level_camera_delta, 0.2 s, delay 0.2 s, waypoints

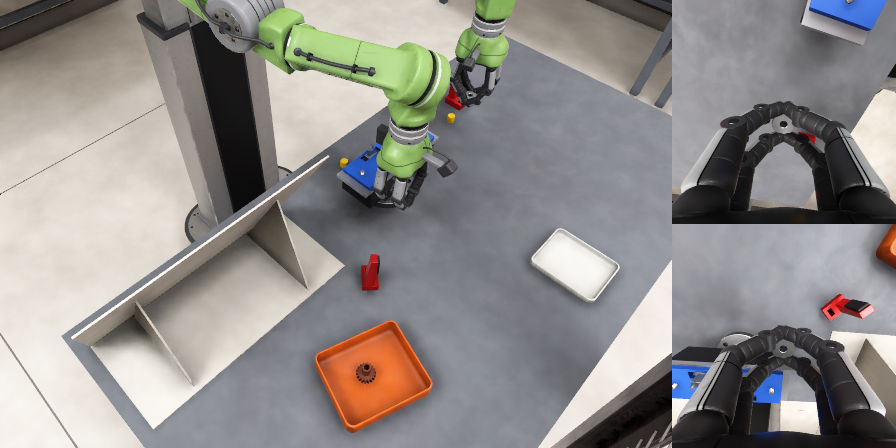R 114 701 593, 1 100 -1, -63 0 -78, 0, tips 19 -4 146, 18 2 146, -18 5 146, -18 -6 146. L 281 692 861, 1 100 0, -86 1 52, 0, tips 19 4 147, 18 -6 147, -18 -3 146, -18 3 146. Base. Camera 828, 0 80 60, 100 -1 0

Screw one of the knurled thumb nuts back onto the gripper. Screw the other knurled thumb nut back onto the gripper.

R464481555501478501500t499504498i500494497m500493497r500508497 L423495449500477501500t499495498i500507497m500506498r500494498 B500500500
